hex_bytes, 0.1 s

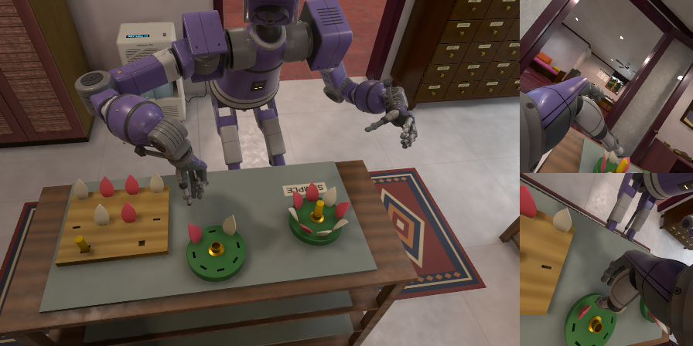R -156 770 606, 11 86 -50, 26 46 85, 31, tips 15 23 124, 24 70 125, 6 70 126, -10 40 66. L 383 666 772, -74 12 -66, -58 38 72, 96, tips 15 12 123, 21 -106 124, 4 -106 125, -13 -107 122. Base. Camera 1612, 2 74 67, 100 -3 0

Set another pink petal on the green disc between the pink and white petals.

9217F67D380679C754AB8800800800800800800800800800800800800800800800800800800000800800800800800800800800800800800800800800800
